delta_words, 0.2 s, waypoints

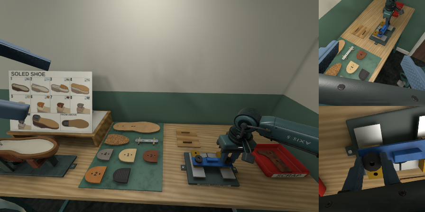R 276 448 303, 1 100 2, -100 1 -1, 29. L -188 65 170, 72 56 42, 35 23 -91, 110. Base. Camera 531, 0 54 84, 100 0 0

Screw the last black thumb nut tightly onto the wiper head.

R right 1 down 1 away 1 tipaway 1 cw 28 close 27 L right 0 B500500500
